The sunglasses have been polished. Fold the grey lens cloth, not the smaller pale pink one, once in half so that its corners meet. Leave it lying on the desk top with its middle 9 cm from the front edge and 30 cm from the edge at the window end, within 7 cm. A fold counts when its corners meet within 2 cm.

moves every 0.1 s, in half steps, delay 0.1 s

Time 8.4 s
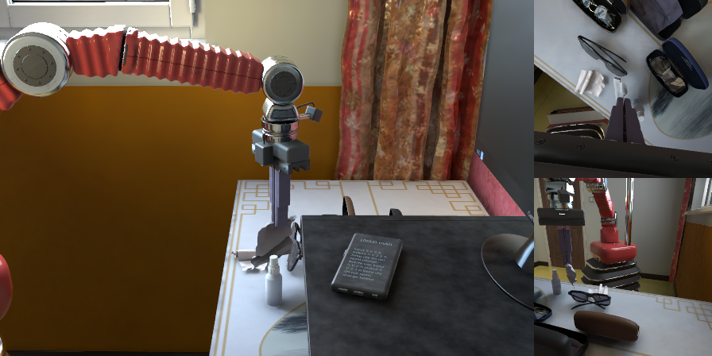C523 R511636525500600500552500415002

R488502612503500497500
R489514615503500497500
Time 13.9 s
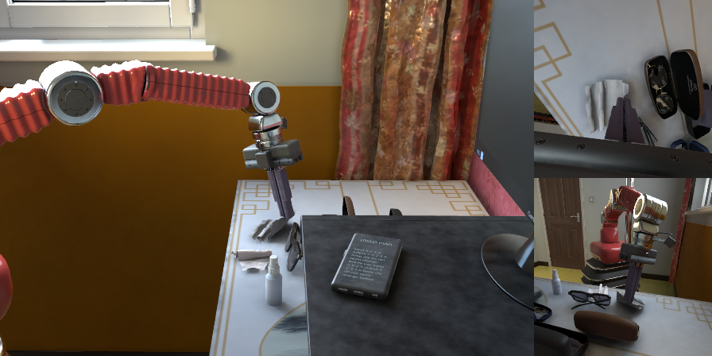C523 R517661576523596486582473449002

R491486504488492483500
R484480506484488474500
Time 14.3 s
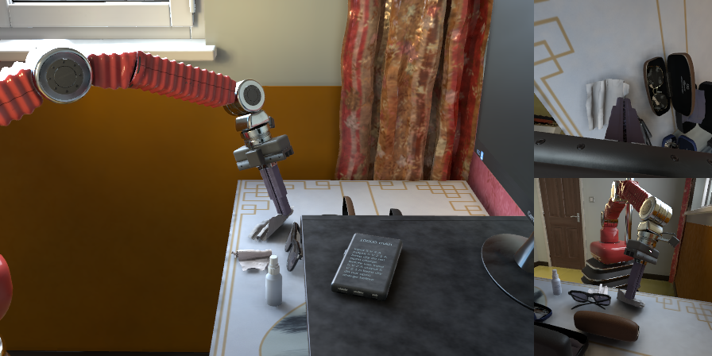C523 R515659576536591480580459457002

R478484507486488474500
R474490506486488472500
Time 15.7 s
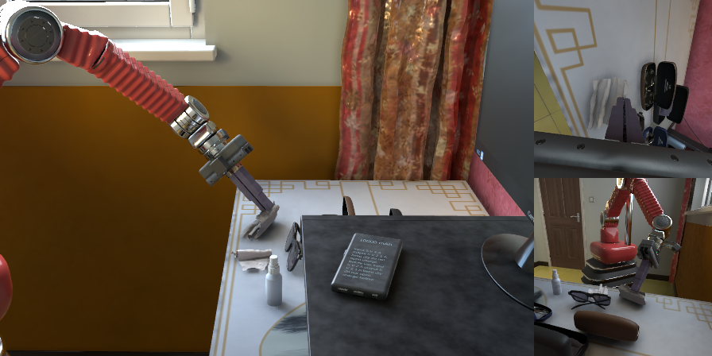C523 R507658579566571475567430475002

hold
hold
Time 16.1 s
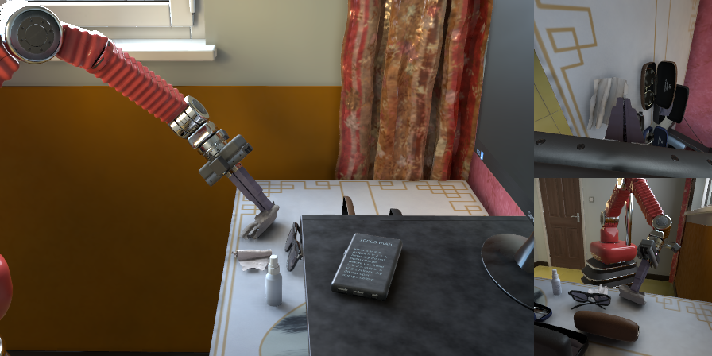C523 R507658578567570475565428476002

R508484502490500475500
R508484502490500473500
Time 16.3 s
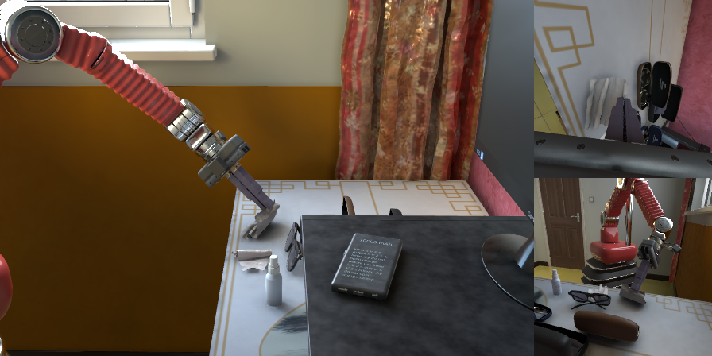C523 R507656579572563473559423478002

R508488502491500475500
R507490504493500478500
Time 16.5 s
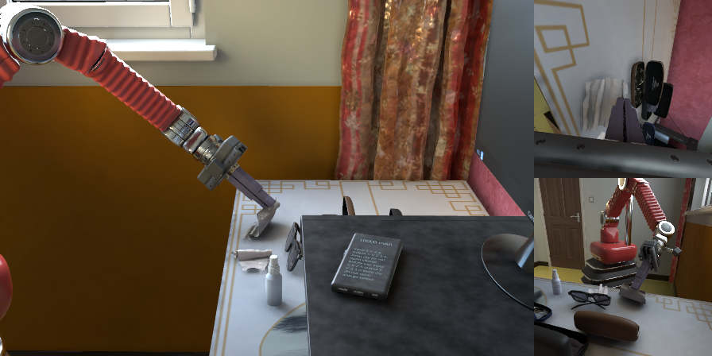C523 R508655579578556471552417481002

R506494501495500486500
R502498500497500493500
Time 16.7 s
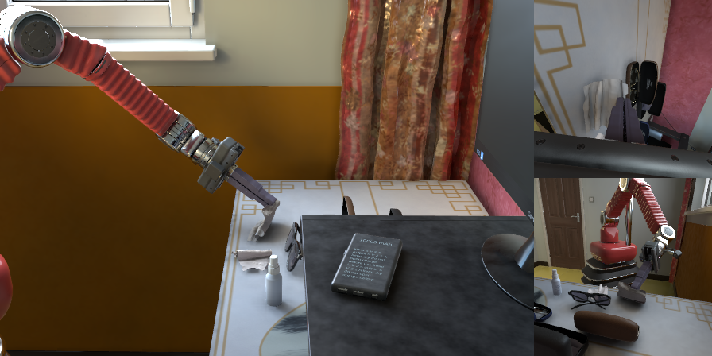C523 R509655579581551470548414482002

R500496500
hold
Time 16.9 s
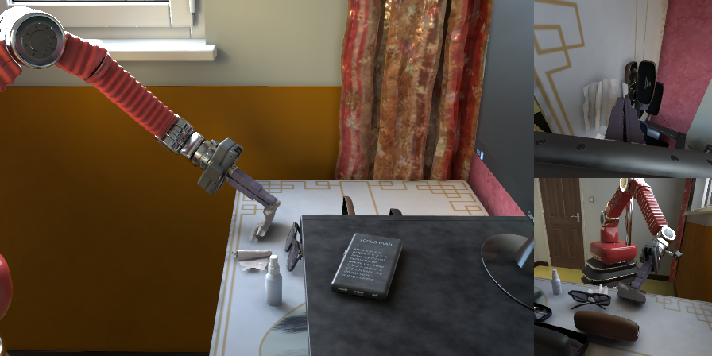C523 R509655579581550470547413482002

hold
hold
R490504500500496502500
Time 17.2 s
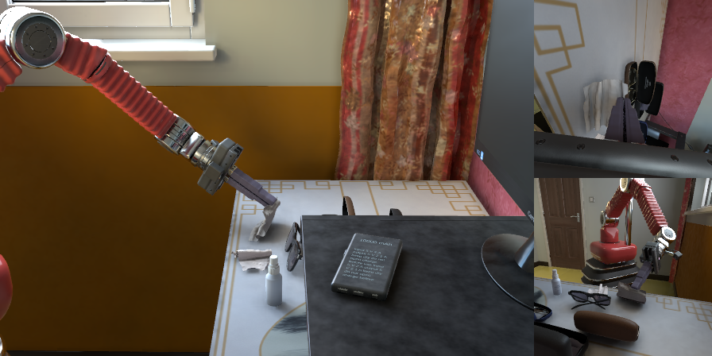C523 R509655579581550470547413482002

R480510497501494504500
R474516498504492509500
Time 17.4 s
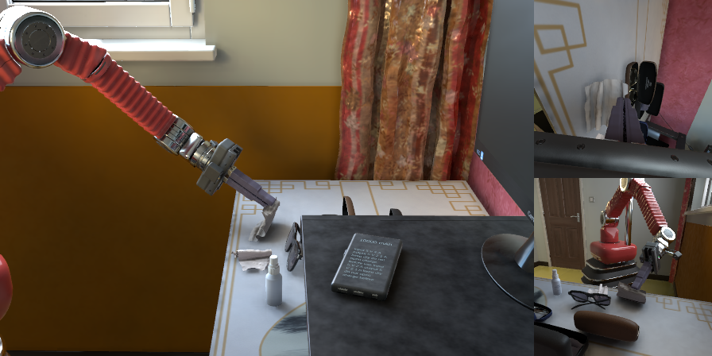C523 R507656579581551471548414483002

R473518500504492511500
R475518500505494515500
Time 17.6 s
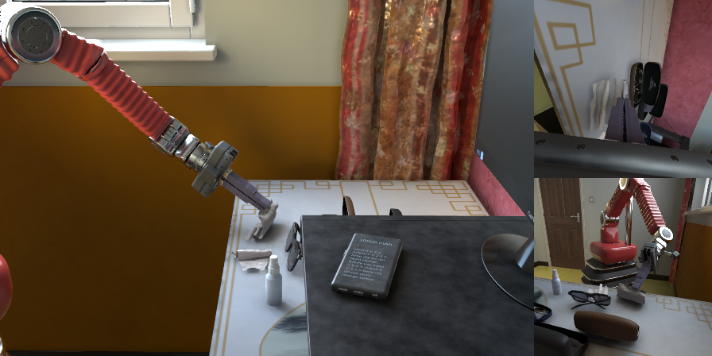C523 R505658579580554474552416483002

R475520500505496515500
R477520501505498515500
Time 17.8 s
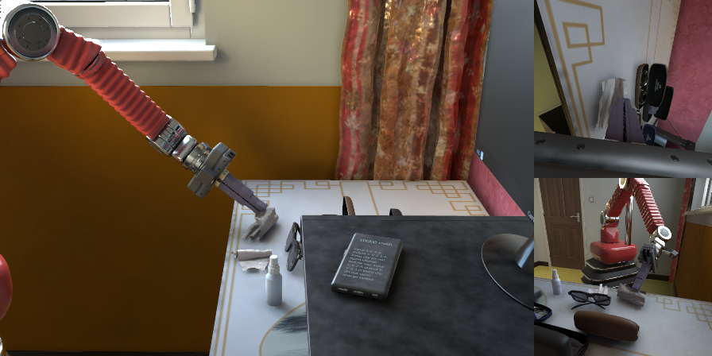C523 R503659579578558476555418483002

R481518502503498513500
R489510502502500509500
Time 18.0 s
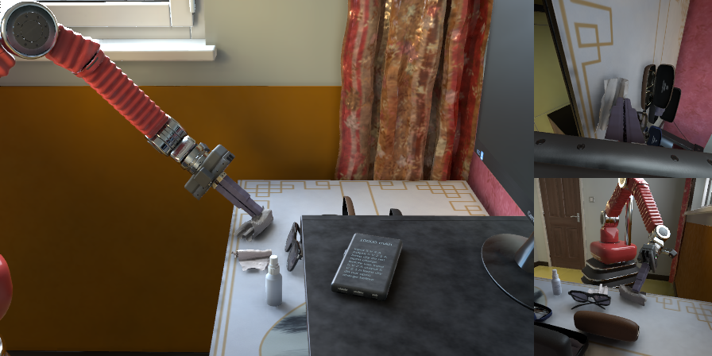C523 R500662579575563478560422483002

hold
hold
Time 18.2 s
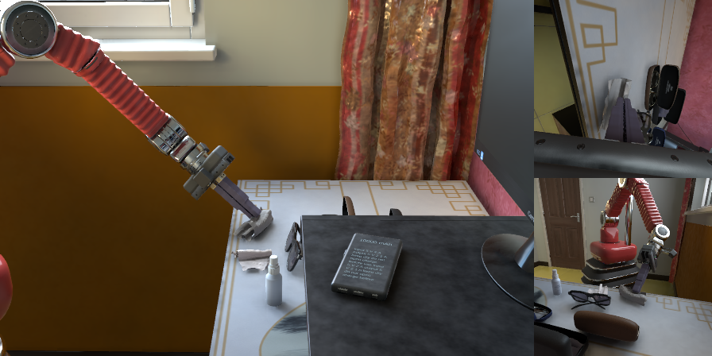C523 R499663579574564478561423482002

hold
R490498506504506499500
R479500509509514498500
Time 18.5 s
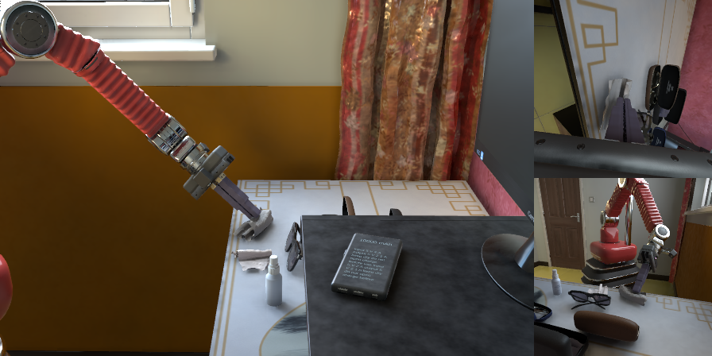C523 R500663579574564478562423482002

R471504511511520496500
R471508511509520496500
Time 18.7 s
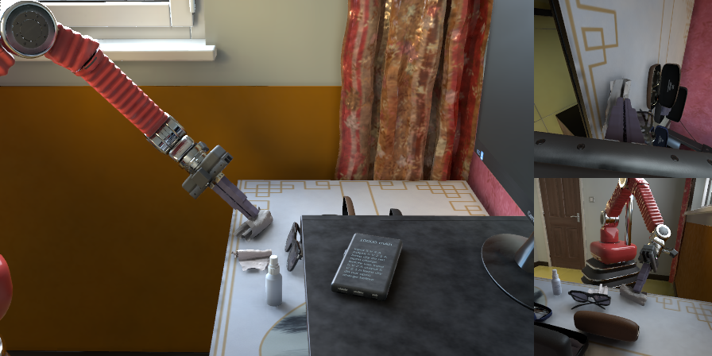C523 R498663580573564477560423477002

R475512510509516496500
R479514509509512496500
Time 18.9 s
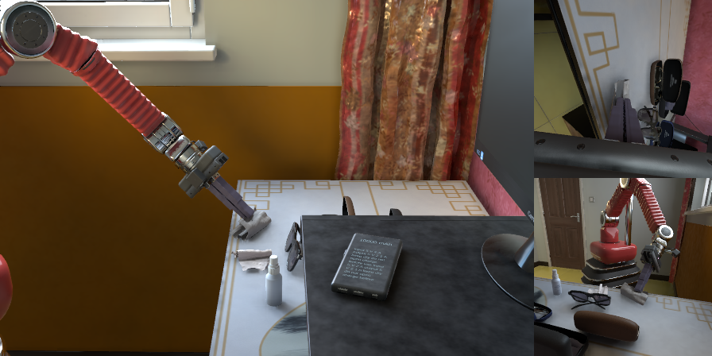C523 R495664581572564474557424470002

R486510505
hold
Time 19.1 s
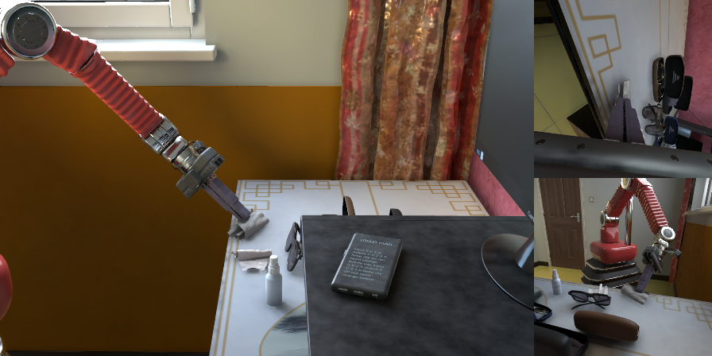C523 R492666582572564473554424464002

R500498498500502500500
hold
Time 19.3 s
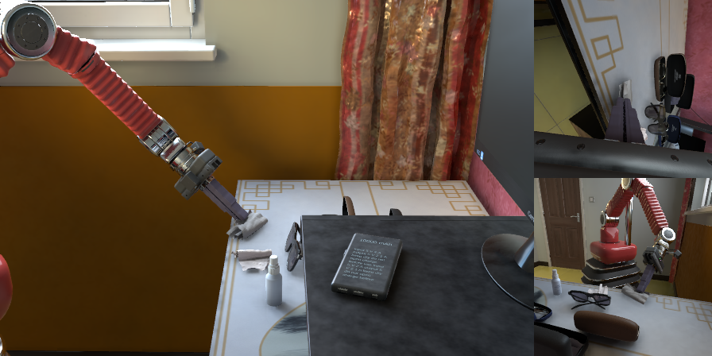C523 R492666582572564473554424464002

R500498500
hold
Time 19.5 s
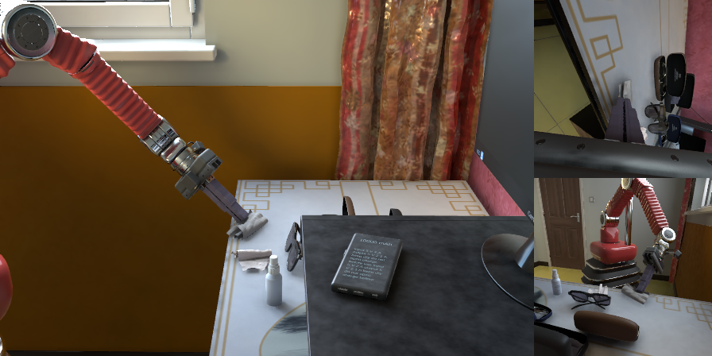C523 R492666582572564472554424464002

R500502500496500501500
R502510500488500499500
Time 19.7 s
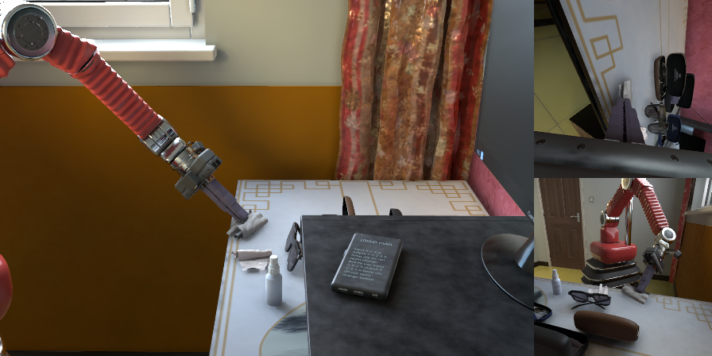C523 R492666582572564472554424464002

R509512498486500499500
R520506492
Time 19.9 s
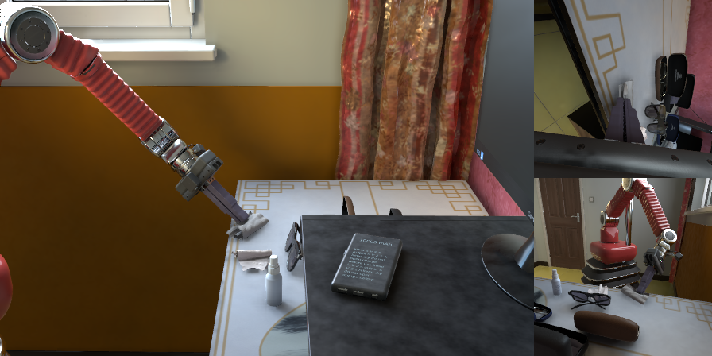C523 R492668582572562468554422469002

R530500487
R534498486498500501500
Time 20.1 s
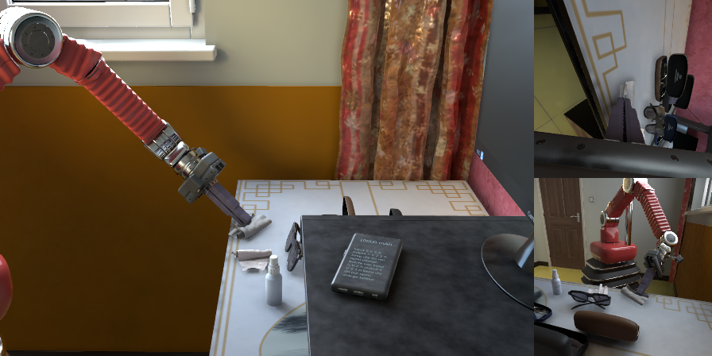C523 R495668581572562467554421469002

R532498485
R529498489
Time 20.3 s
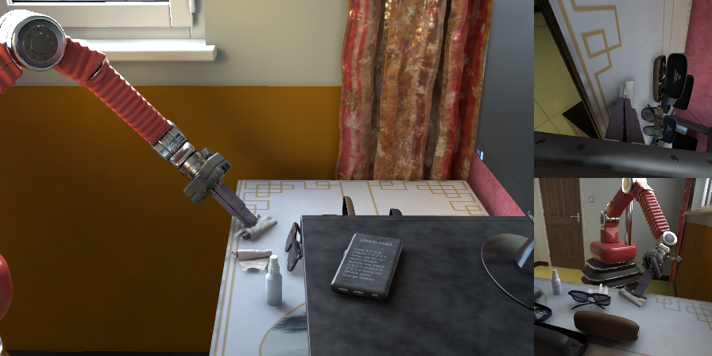C523 R499668580571562467554421470002

R523496491
hold
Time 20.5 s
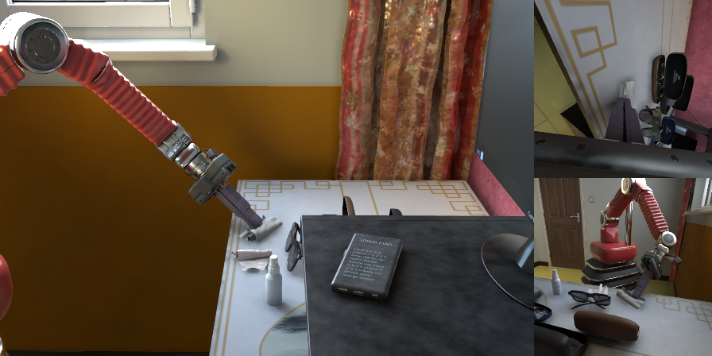C523 R501668579571562467554421470002

hold
hold
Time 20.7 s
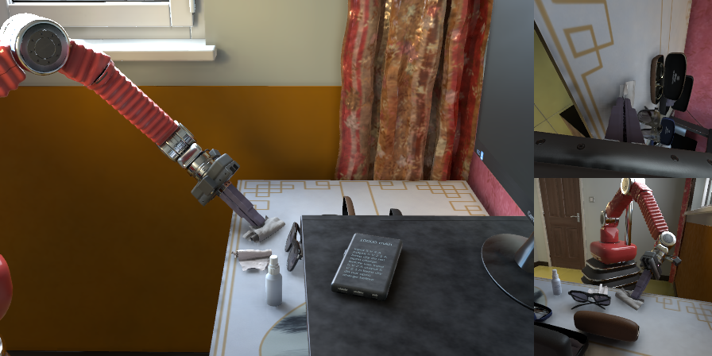C523 R502668578571562467554421470002

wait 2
R498494501500500500510
R498490501
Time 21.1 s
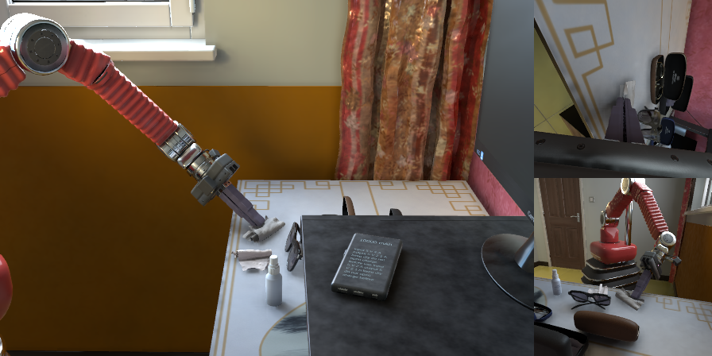C523 R502668578571562467554421470002

R498490501
R498492501
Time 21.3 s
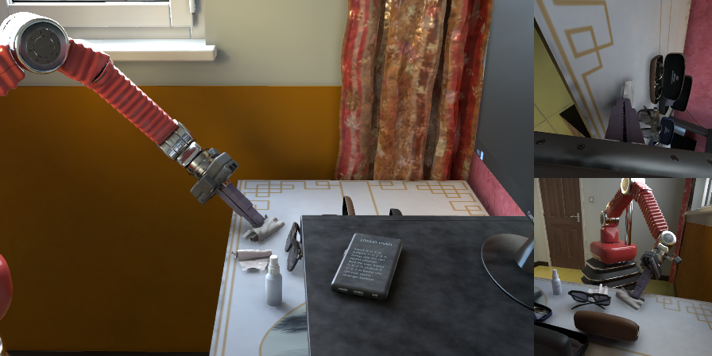C523 R501667579571562467554421470002

R488488505
R479478509
